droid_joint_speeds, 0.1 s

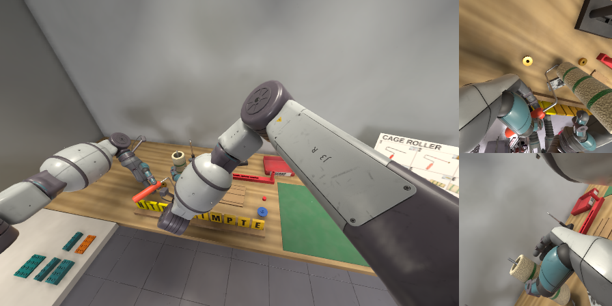R joints 119 -4 -138 102 -164 105 50, 739 134 973, 89 45 -6, 45 -89 -1, 62, tips 21 17 153, 30 99 155, 6 99 155. L joints 86 43 -69 62 115 -108 63, 683 258 926, -75 -66 -6, -5 -3 100, 21, tips 21 -36 153, 30 -77 154, 6 -78 154. Torso joints 476. Base. Camera 204 -11 1450, 78 -10 -62, -13 -99 0

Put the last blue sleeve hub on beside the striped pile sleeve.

[0.08, 0.12, 0.01, 0.45, 0.08, 0.19, -0.01, 0.48, 0.000, 0.000, 0.000, 0.000, 0.000, 0.000, 0.000, 0.000, 0.000, 0.00, 0.00, 0.00, -0.01, 0.00, 0.00, 0.00, 0.95, 0.000, 0.000, 0.000, 0.000, 0.000, 0.000, 0.000, 0.000, 0.000, 0.000, 0.000, 0.000, 0.00]
